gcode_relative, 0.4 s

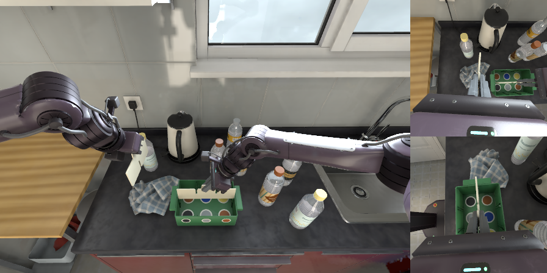R 491 -1 934, 0 51 -86, 100 1 0, 3. L 507 214 1118, 50 -5 -87, -10 -100 0, 3. Base. Head 0 44. Camera 139 1 1527, 72 0 -69, 0 -100 0

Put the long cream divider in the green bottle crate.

T1 G91 G1 X0.4 Y0.3 Z-30.7 A0.0 B0.0 C0.0 S0.0
T2 G91 G1 X0.0 Y0.0 Z0.0 A0.0 B0.0 C0.0 S0.0
